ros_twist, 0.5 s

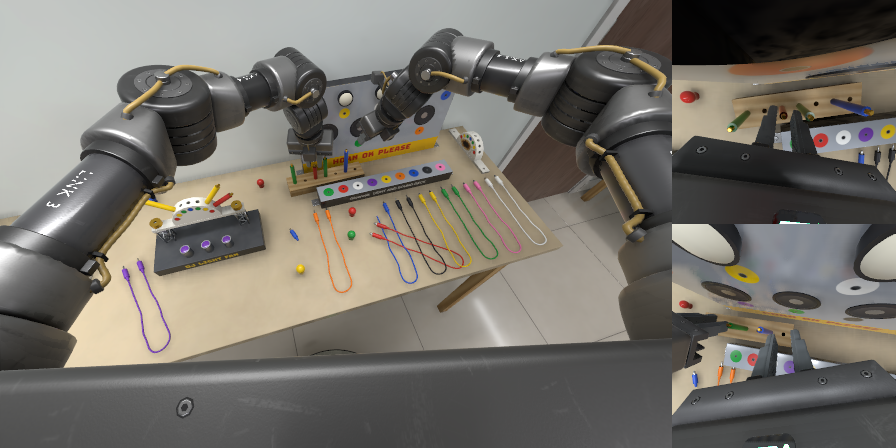R 703 -110 157, 42 29 -86, 57 -82 0, 20. L 679 35 94, 25 -2 -97, -9 -100 0, 20. Base. Camera 119 -3 642, 54 -2 -84, -4 -100 0

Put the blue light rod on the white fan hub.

right_twist: {linear: {x: 0.001, y: 0.002, z: 0.001}, angular: {x: 0.00, y: 0.00, z: 0.00}}
right_gripper: {position: 0.020}
left_twist: {linear: {x: 0.000, y: 0.001, z: -0.063}, angular: {x: 0.00, y: -0.01, z: 0.00}}
left_gripper: {position: 0.000}
cmd_vel: {linear: {x: 0.000, y: 0.000}, angular: {z: 0.000}}
